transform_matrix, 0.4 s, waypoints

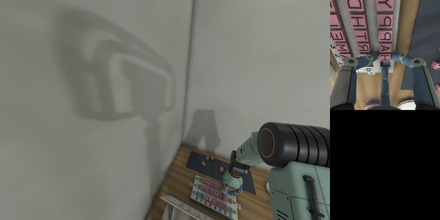R 415 -194 33, -1 0 -100, 50 -87 -1, 37, tips 0 -28 146, 23 14 146, -21 12 145. Base. Camera 65 203 742, 90 -7 -44, -7 -100 0
matrix: 0.866 0.500 -0.014 0.415 0.500 -0.866 0.004 -0.194 -0.010 -0.011 -1.000 0.033; gripper: 0.037; thumb: 0.000 -0.028 0.146; index: 0.023 0.014 0.146; middle: -0.021 0.012 0.145
base: 0.000 0.000 0.000

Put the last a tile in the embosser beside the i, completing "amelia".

matrix: 0.863 0.505 -0.015 0.417 0.505 -0.863 -0.001 -0.194 -0.013 -0.007 -1.000 0.051; gripper: 0.036; thumb: 0.000 -0.027 0.146; index: 0.023 0.014 0.147; middle: -0.022 0.013 0.146
